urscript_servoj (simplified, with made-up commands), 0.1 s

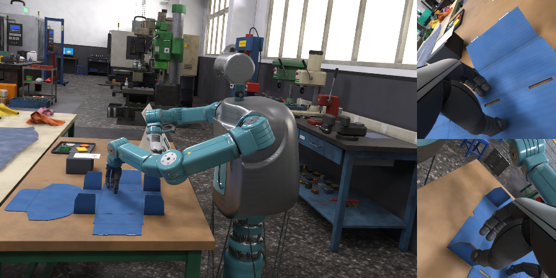R joints 76 55 -70 126 93 -63 -24, 384 -123 107, 1 0 -100, 2 100 0, 28, tips 15 25 124, 21 68 125, 4 68 125. L joints 71 -3 -64 59 65 -60 -22, 555 -114 18, 1 -1 -100, -30 95 -1, 54, tips 15 -12 125, 21 -81 125, 4 -82 125. Torso joints 243. Base. Camera 507 1492 577, -20 -96 -20, -98 18 9
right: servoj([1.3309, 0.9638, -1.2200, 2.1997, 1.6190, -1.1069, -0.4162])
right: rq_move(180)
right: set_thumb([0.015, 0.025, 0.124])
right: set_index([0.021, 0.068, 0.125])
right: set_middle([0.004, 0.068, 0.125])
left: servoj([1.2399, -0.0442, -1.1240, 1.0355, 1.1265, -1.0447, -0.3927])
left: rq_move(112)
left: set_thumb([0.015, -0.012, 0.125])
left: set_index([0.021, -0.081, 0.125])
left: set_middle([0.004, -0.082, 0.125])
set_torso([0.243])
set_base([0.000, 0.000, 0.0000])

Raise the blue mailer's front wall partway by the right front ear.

right: servoj([1.3244, 0.9636, -1.2211, 2.1940, 1.6183, -1.1015, -0.4219])
right: rq_move(184)
right: set_thumb([0.015, 0.027, 0.124])
right: set_index([0.021, 0.067, 0.125])
right: set_middle([0.004, 0.067, 0.125])
left: servoj([1.2194, -0.0395, -1.1236, 1.0304, 1.1271, -1.0179, -0.4100])
left: rq_move(152)
left: set_thumb([0.016, -0.017, 0.125])
set_base([0.000, 0.000, 0.0005])
